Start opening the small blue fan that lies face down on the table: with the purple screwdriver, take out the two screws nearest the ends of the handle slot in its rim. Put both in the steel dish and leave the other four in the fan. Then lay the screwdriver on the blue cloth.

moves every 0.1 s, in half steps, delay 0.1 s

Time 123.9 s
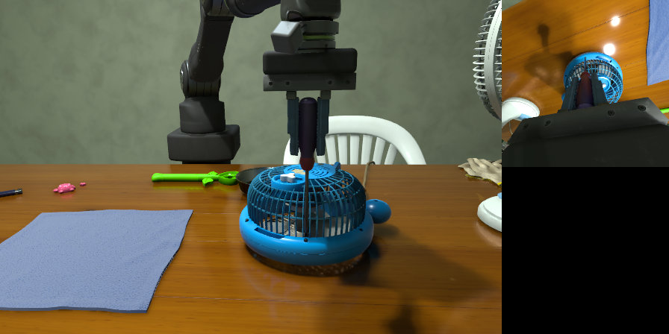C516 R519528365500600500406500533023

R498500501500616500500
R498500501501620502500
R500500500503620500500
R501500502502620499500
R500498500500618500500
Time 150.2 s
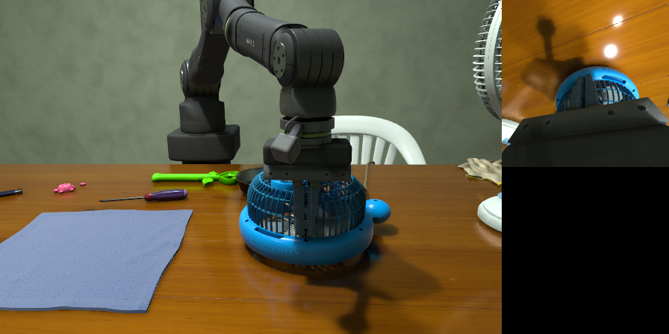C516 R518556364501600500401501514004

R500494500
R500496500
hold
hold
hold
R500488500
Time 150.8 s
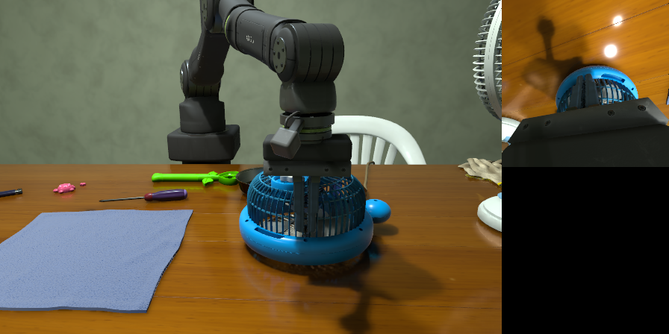C516 R518555364501600500401501514004

R495478496
R475482486500504500500
R448494477501510502500
R420498487501512502500
R406496508500512500500
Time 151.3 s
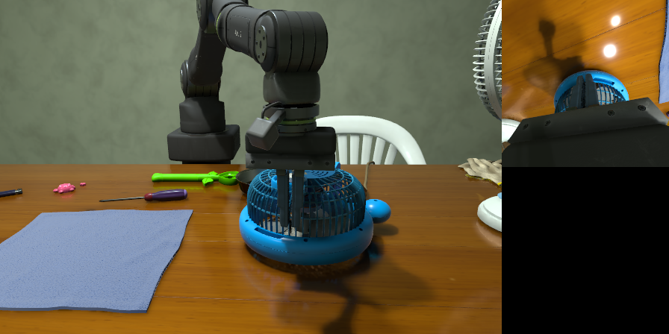C516 R508552361500600500402500520004

R402496543499512498500
R412500576500512500500
R427498602501508502500
R445500614501504502500
R470500620
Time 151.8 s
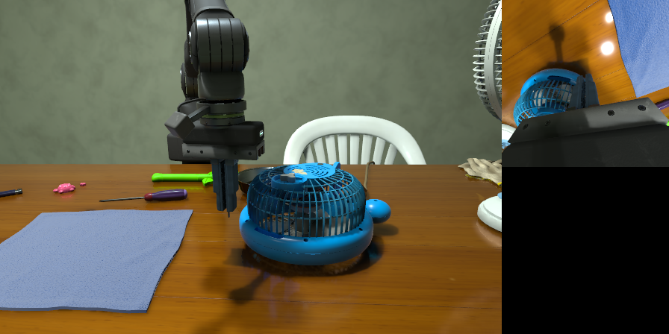C516 R488552382500600499404501528004

R489500623503498500500
R511500624503494500500
R525502624500490500500
R537504622500486500500
R543506625503484500500
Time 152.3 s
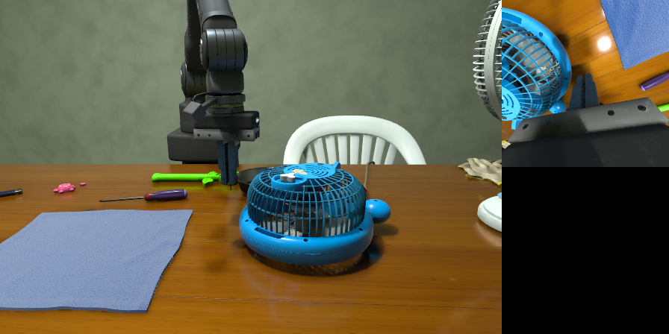C516 R491552415500600499402501522004

R547506620503482500500
R548506621502482499500
R544508612502482499500
R542512606500480500500
R535520586500482500500
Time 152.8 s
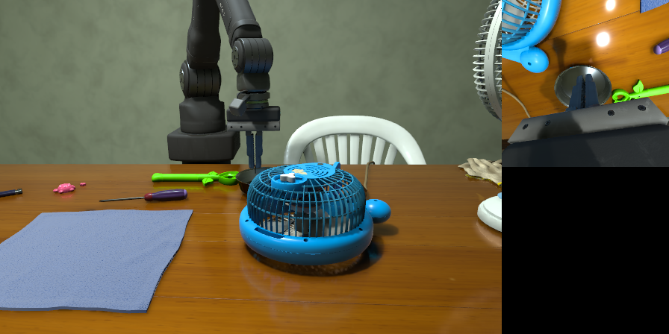C516 R503554445500600500400500505004

R530526573502486499500
R520536550502490499500
R512540533500492500500
R508538517
R502530506
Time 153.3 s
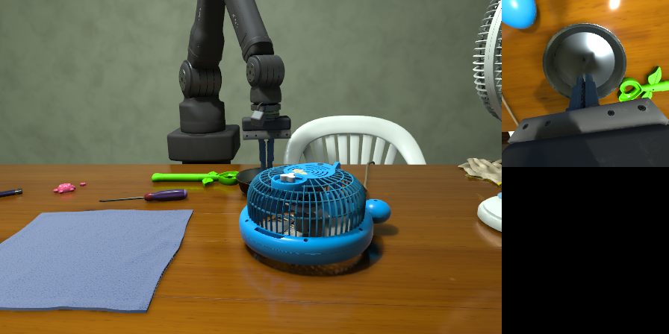C516 R509563458500600500400500496004

R500518500
hold
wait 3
R500500500500500500530
hold
hold
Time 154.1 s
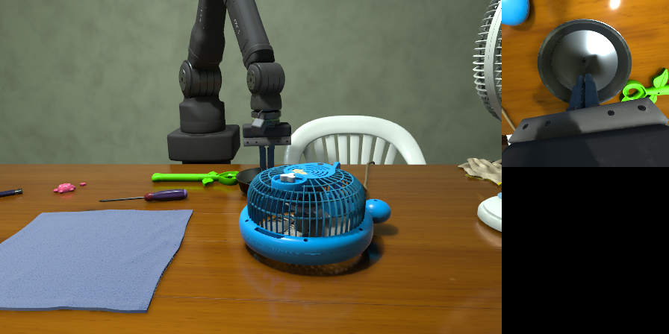C516 R509566458500600500400500496004

hold
hold
hold
R500488500
R500464500
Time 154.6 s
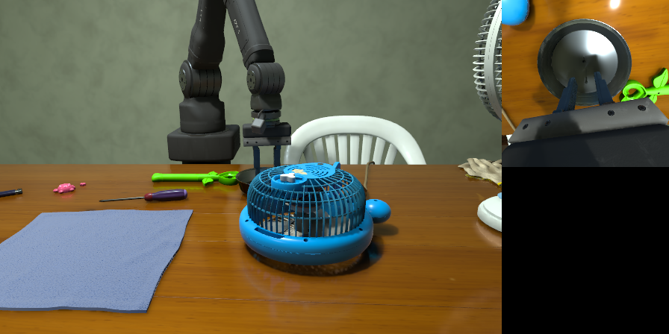C516 R509566458500600500400500496034

R505456494500518500500
R512470483502550499500
R520480473502580499500
R525480464501598502500
R532478456501608502500
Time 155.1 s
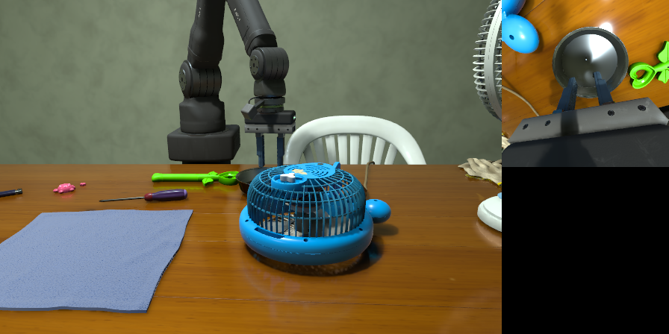C516 R512557453501600500407501538034

R534478455500610500500
R534476455500612500500
R534476455500610500500
R534476455500610500500
R534476455500612500500
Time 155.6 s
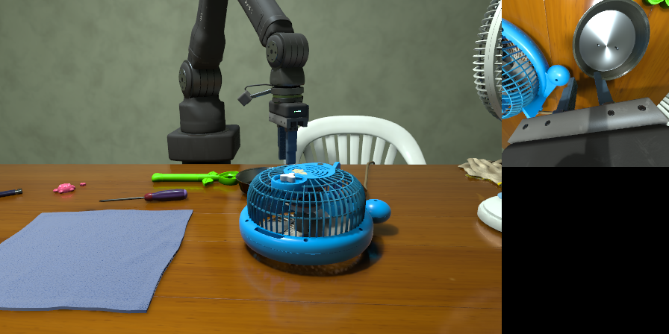C516 R521550440500600500492500600034

R534476455500612500500
R532476453502612499500
R534476455500610500500
R534476455500612500500
R534476455500612500500
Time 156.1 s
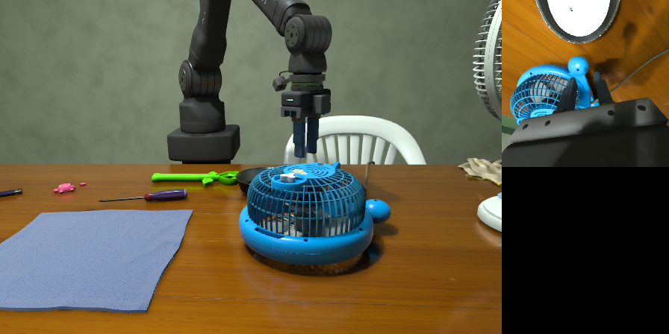C516 R530544428500600500582500558034

R531476454499610498500
R535476454500612500500
R534476455500610500500
R530480460500604500500
R524482469500594500500
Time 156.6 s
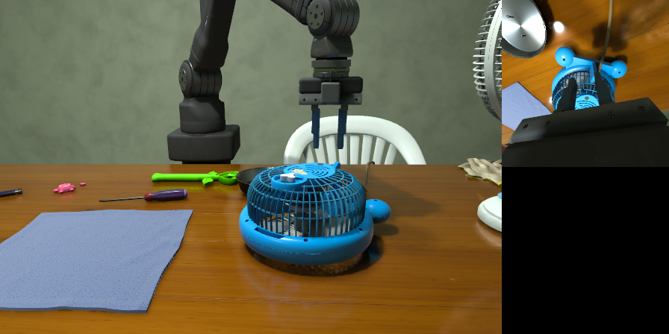C516 R538537416500600500593500463034

R516490478500570500500
R507494490499534498500
hold
hold
hold
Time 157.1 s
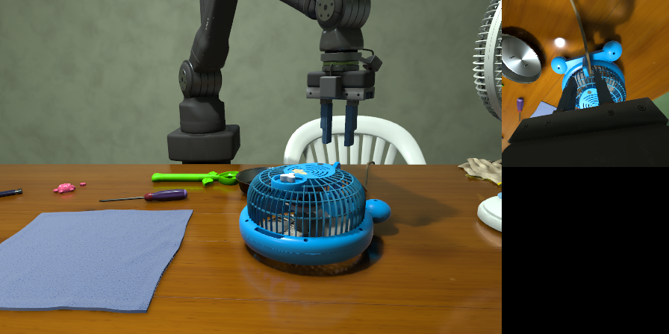C516 R540536413501600500577500436034

hold
R500516500
R500534500
R501548502501500502500
R501550502
R502544499
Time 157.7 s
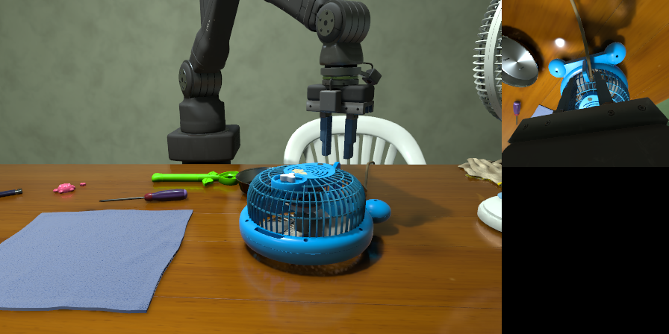C516 R540545413500600501577500436034

R500530500
R500514500
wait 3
R500500500500500500466
hold
hold
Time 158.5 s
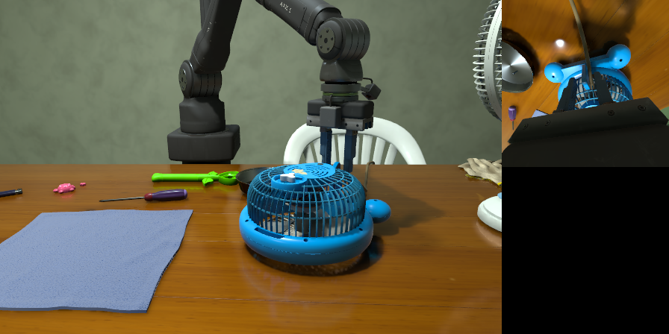C516 R540549413500600500577500436034

hold
hold
hold
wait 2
R499500496500496500500
R498500487500490500500
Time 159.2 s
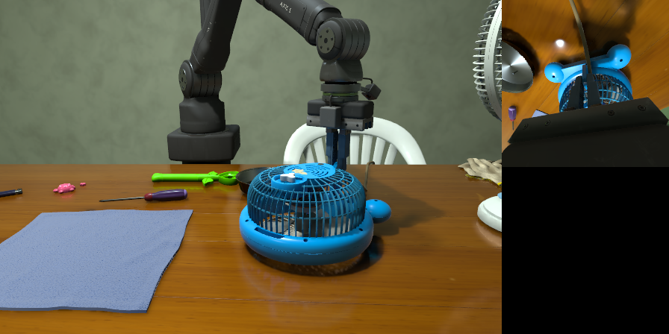C516 R540549413500600500577500437009

R495500474498484501500
R495500464500478500500
R492498456500474500500
R492500456498474501500
R493500460498476501500
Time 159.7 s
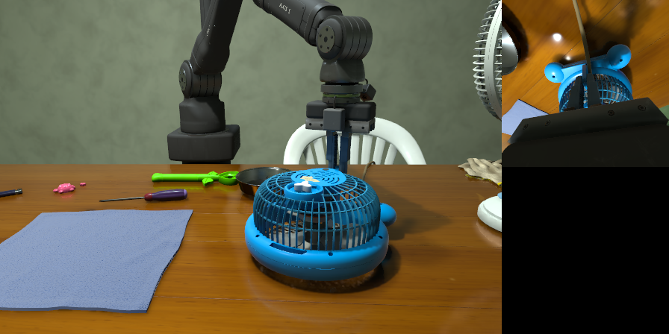C516 R538549404500600500589500454009

R494500469500480500500
R494500479500488500500
hold
hold
hold
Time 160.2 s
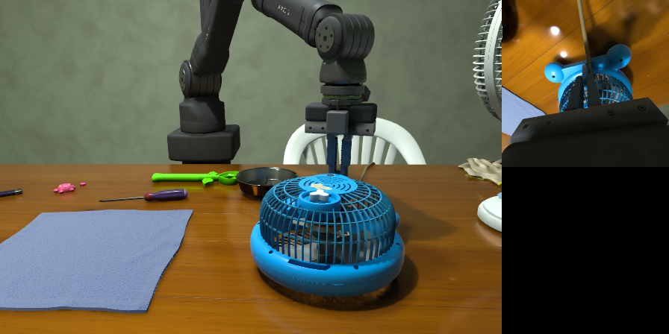C516 R537549399500600500593500463009

R500500500500500500537
hold
hold
hold
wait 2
R500488500
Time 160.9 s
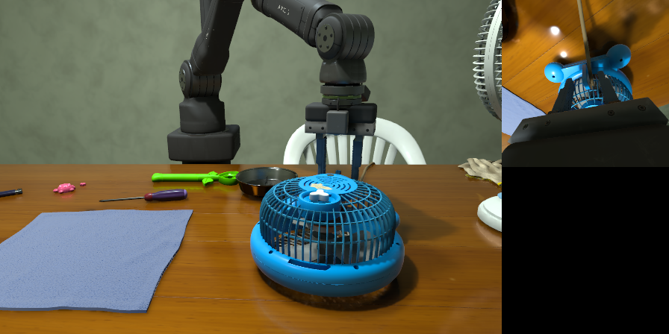C516 R537549399500600500593500463046

R500470500
R500452500
R502438499
R488450507500504500500
R466482518500510500500
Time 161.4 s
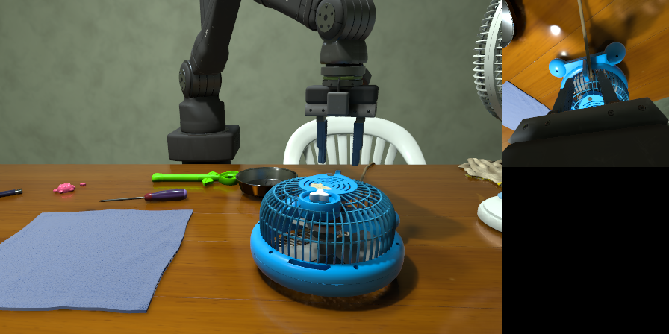C516 R538538399500600500593500463046

R437510532500518500500
R414522542500522500500
R399526548500526500500
R398526551500528500500
R397526552501528502500
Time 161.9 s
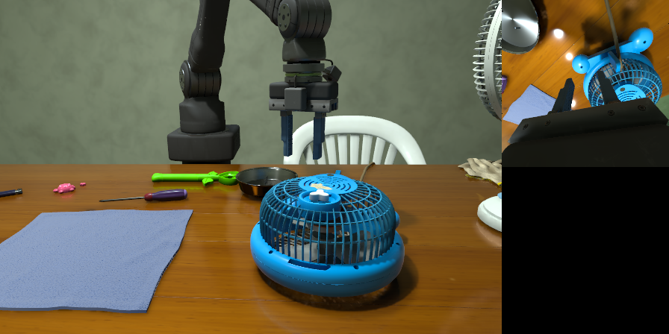C516 R518541409500600500584500446046

R396526551501530502500
R397526549500530500500
R398526551500530500500
R397526552501532502500
R396526551501534502500
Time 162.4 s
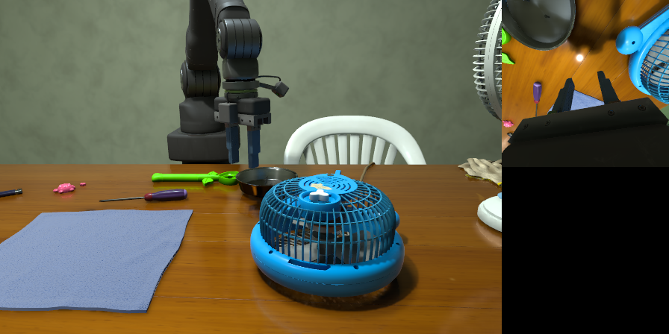C516 R493548422501600500568499427046

R394526552501536502500
R400526550500536500500
R397526552498538501500
R397526549500538503500
R405524546501536502500
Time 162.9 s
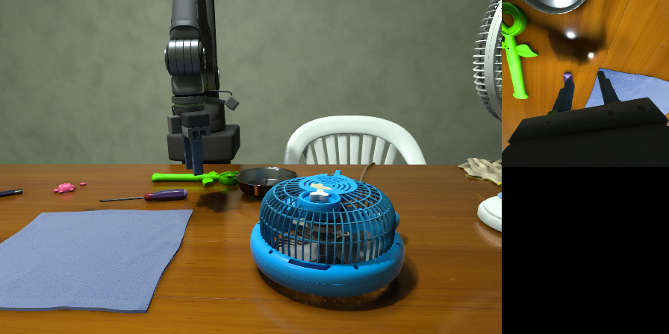C516 R466555436501600500541499409046

R425520536501532502500
R452512523500522500500
R478506511500510500500
R495500504
hold
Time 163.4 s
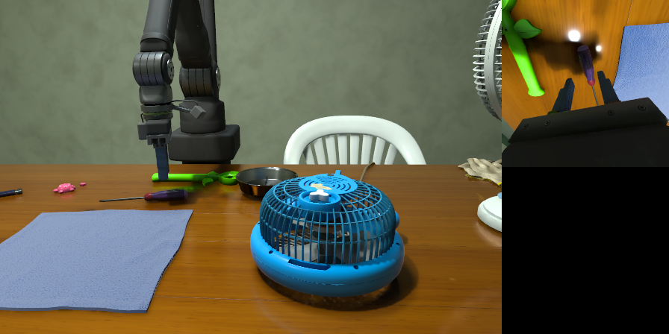C516 R449559445501600500518500402046

hold
hold
R502512496500502500500
R504526492
R504538492501502502500
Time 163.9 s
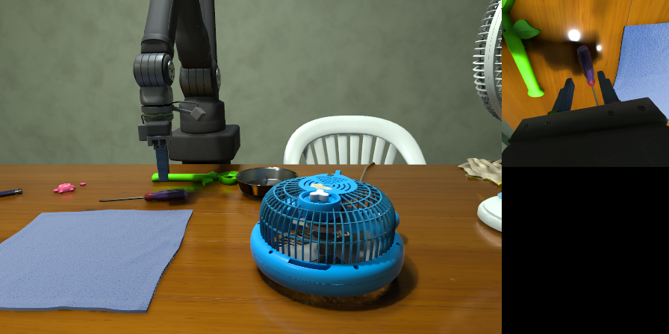C516 R450562444500600500517500401046

R504540492500502503500
R502542493498502501500
R502538496
R499530498
R500522500
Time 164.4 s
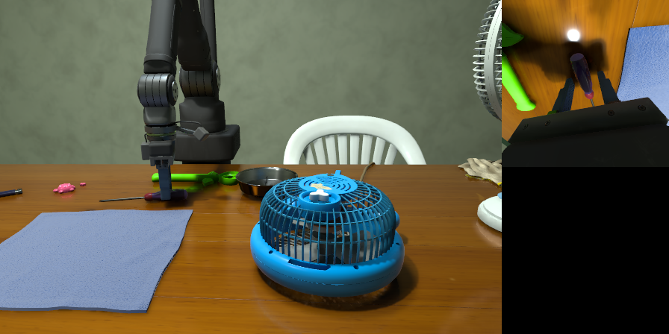C516 R450572443499600500516500401046

hold
hold
R500500500
hold
R500500500500500500460
R500500500500500500460
R500500500500500500460
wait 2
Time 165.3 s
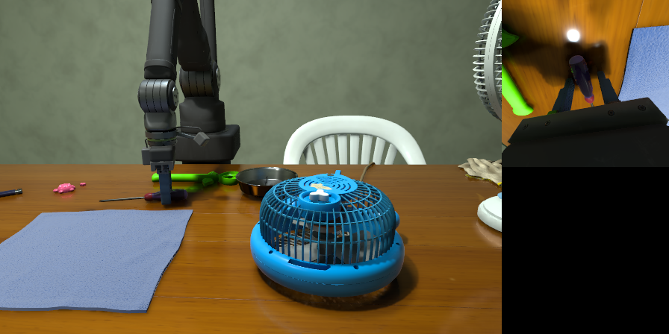C516 R450573443499600500516500401046

R500500500500500500473
hold
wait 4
R499476496
R498454487
R490448457
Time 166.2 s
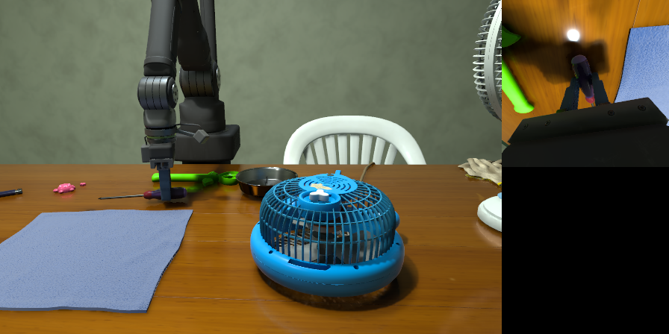C516 R450570442499600500516500401026

R482462426
R476480401
R474498392500502500500
R476510401
R481516422
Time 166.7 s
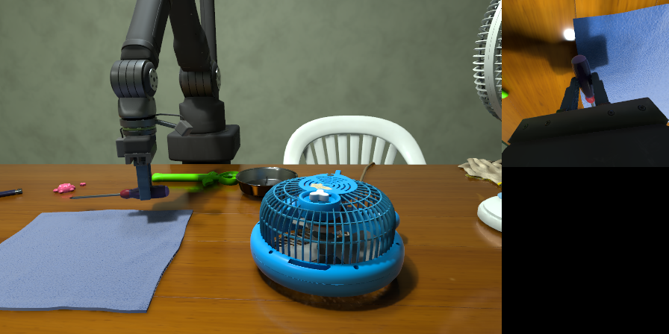C516 R444564418499600500515500401026

R486526445
R492532466
R495532484
R498526494500498500500
R501514502
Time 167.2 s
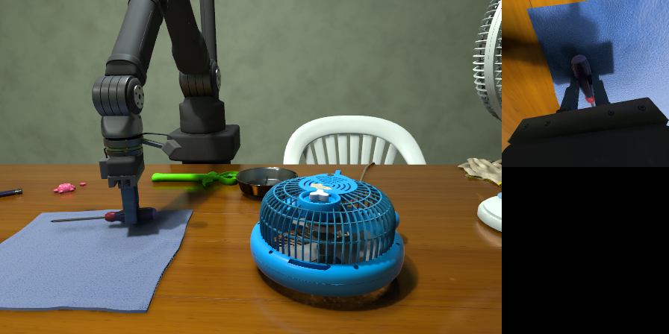C516 R441571409499600500515500401026

hold
hold
hold
R500500500500500500534
hold
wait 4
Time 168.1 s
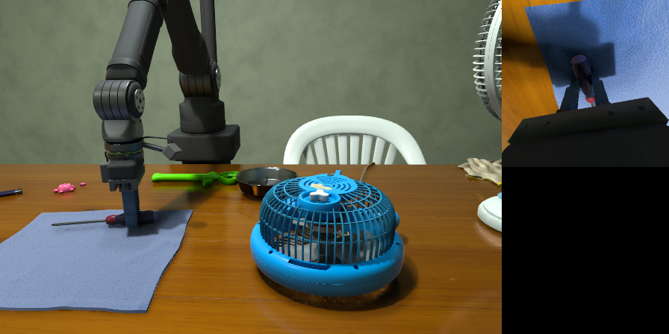C516 R441572410499600500516500401042

hold
hold
R500490500
R500470500
R500444500
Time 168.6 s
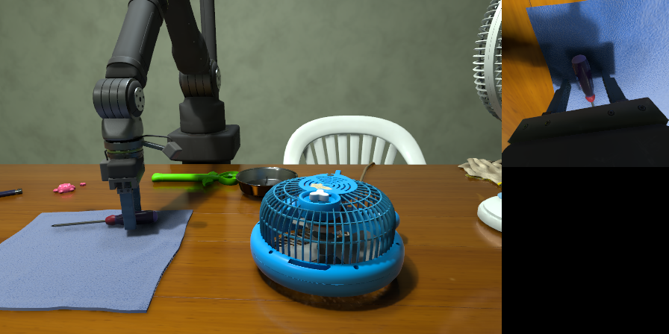C516 R441569410499600500516500401060

R500424500
R502412499
R502408499
R500418500
R500436500
